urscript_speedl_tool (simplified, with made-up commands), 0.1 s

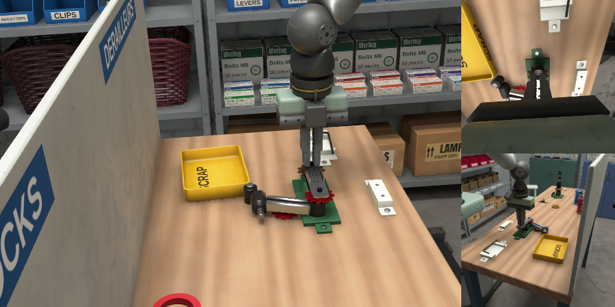R 111 465 876, 0 100 0, 100 0 6, 6. Camera 529, -3 46 89, 100 6 0

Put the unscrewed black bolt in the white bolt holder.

speedl(in_tool([-0.007, -0.006, -0.001, 0.00, -0.01, -2.01]), a=5)
rq_move(255)
